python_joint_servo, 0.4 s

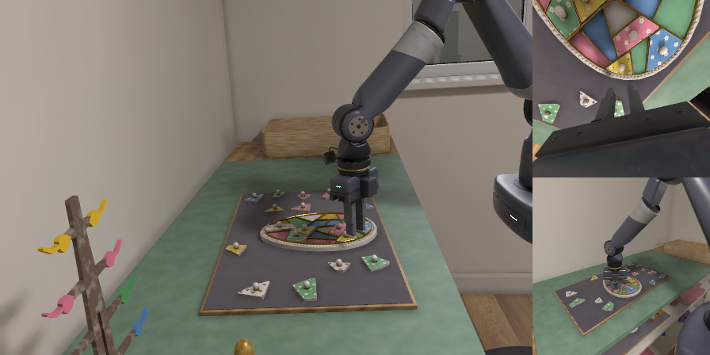R joints -13 46 89 0 45 53, 505 104 63, 0 -1 -100, -63 -78 1, 24. Torso joints 478. Base. Camera 582 1128 484, 10 -95 -28, -99 -8 -8
arm.servo_j([-0.232, 0.805, 1.558, -0.008, 0.781, 0.920])
arm.gripper.move(0.024)
torso.move(0.478)
base.move(0.000, 0.000, 0.000)

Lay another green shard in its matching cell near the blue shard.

arm.servo_j([-0.392, 0.804, 1.583, -0.008, 0.753, 0.923])
